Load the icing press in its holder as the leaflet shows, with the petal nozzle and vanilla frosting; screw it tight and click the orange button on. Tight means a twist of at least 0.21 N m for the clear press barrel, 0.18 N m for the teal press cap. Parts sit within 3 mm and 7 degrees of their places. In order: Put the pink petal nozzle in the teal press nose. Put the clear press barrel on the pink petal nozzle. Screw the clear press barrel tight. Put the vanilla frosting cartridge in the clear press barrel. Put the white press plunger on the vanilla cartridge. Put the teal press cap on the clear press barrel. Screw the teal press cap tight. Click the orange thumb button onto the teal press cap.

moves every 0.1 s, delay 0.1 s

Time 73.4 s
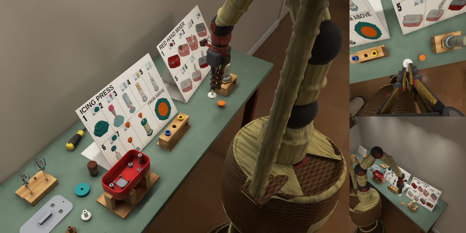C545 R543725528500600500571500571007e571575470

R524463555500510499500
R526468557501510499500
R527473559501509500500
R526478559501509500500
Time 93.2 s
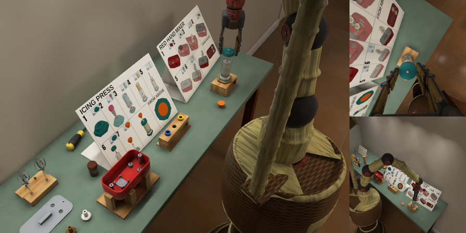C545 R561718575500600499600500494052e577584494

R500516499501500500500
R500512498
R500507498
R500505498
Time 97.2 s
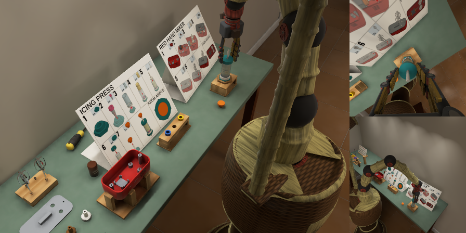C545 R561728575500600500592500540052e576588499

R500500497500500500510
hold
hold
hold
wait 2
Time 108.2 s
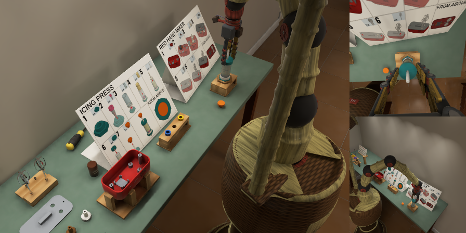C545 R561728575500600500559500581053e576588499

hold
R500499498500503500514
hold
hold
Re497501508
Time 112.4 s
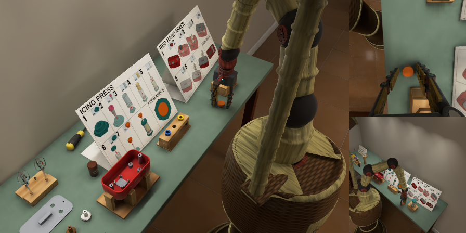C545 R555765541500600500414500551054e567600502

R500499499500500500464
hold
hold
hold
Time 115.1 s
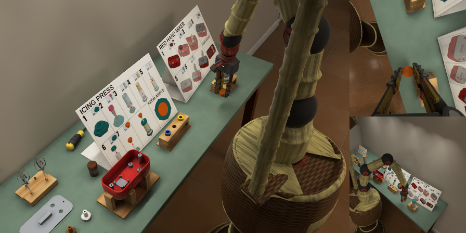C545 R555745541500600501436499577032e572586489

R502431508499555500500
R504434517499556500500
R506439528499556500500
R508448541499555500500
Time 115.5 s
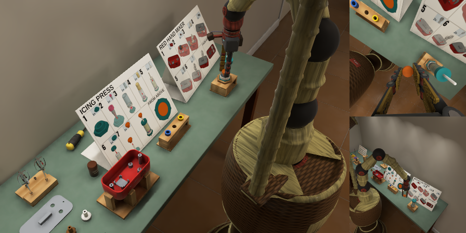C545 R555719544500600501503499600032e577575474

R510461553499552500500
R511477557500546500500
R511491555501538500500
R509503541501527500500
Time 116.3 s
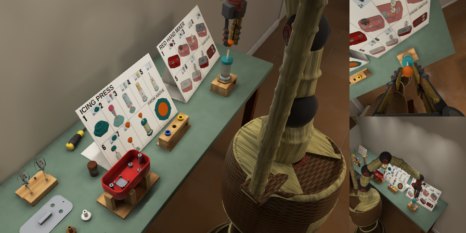C545 R561706576500600499585500553032e578579489

hold
hold
hold
hold
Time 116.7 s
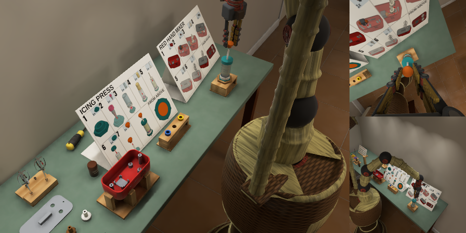C545 R561707575500600500585500552032e578580489

R500502498
R500506498
R500508499
R500506499
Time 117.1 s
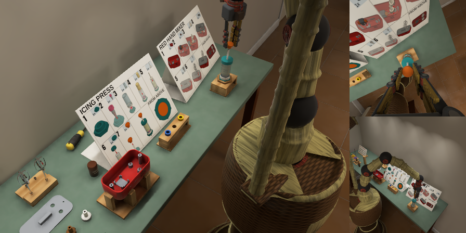C545 R561709575500600500585500552032e578580490

R500503499
R500502498
R500501498
R500501498
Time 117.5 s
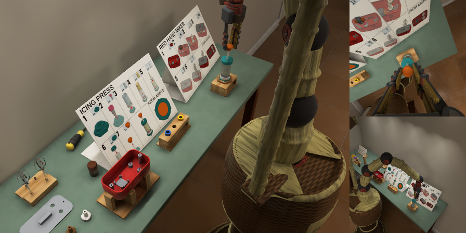C545 R561711576500600500585500552032e578581491

hold
hold
hold
hold
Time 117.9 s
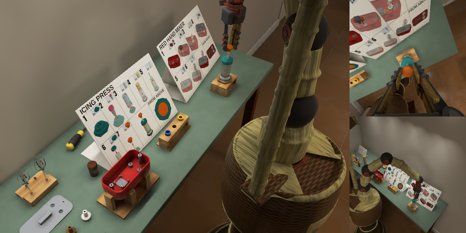C545 R561712576500600500585500552032e578581492

hold
hold
R499498498
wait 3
R500500498
R500502498
R500503498
hold
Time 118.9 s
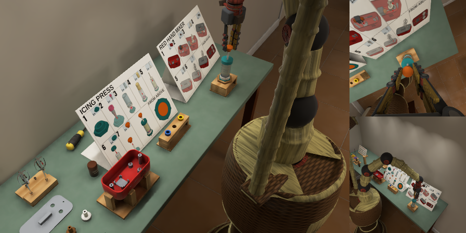C545 R561712575500600500585500552032e578582492

R500500498
R500499498
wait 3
R500503498
R500508498
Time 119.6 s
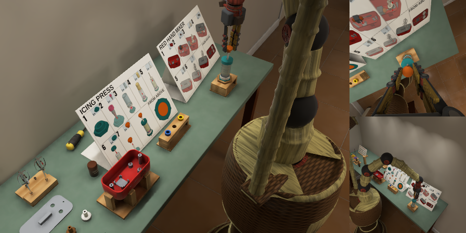C545 R561713575500600500585500552032e578582492

R500511498
R500514498
hold
R500512497
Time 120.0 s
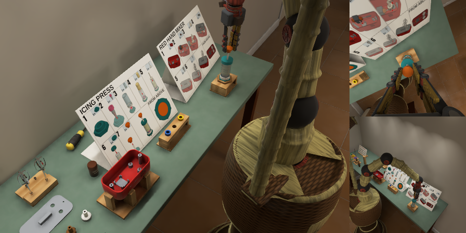C545 R561714576500600500585500552032e577582493

R500506497
R501499497
R501498497
R501498497
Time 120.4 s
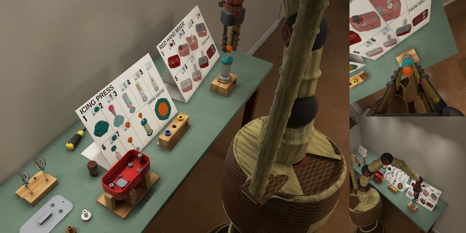C545 R561713576500600500585500552032e577582493

hold
hold
hold
R500498498
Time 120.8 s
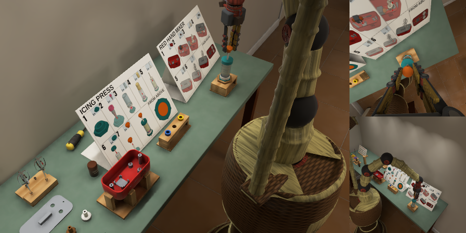C545 R561713576500600500585500552032e578582492

R500498498500500500516
hold
hold
hold
hold
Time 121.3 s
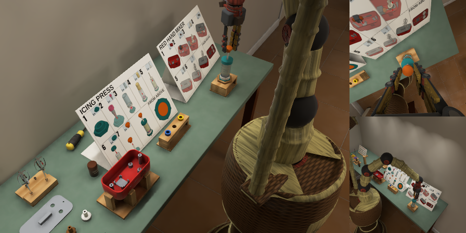C545 R561713575500600500585500552040e578582492

hold
hold
hold
R500490498
R500481498
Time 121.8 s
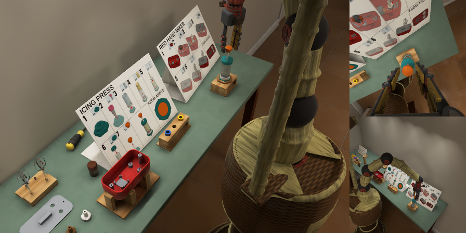C545 R561713575500600500585500552048e578582492

R500470496
R501465492
R502462488
R503465485
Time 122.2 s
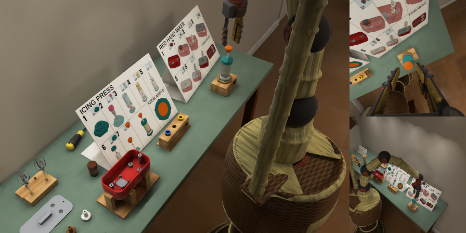C545 R561702574500600500585500552048e579578487

R503472486
R502480490
R501490494
hold
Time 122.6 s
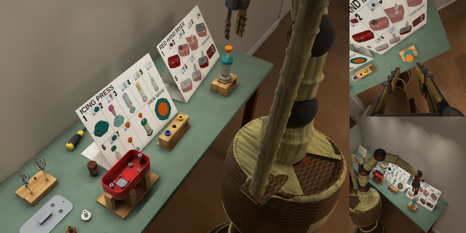C545 R562692569500600500585500552048e580573478

hold
hold
hold
R500498498
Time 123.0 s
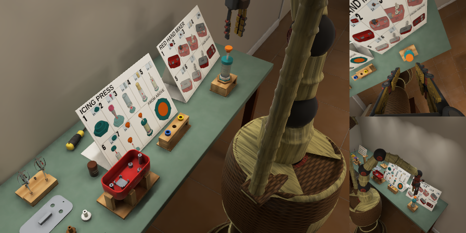C545 R562692569500600500585500552048e580573478

hold
hold
hold
hold
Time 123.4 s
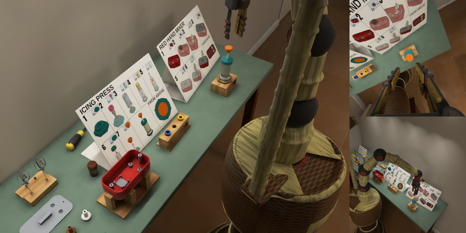C545 R562692569500600500585500552048e580573478

hold
hold
hold
hold
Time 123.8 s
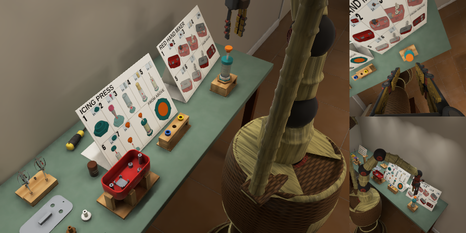C545 R562692569500600500585500552048e580573478

done
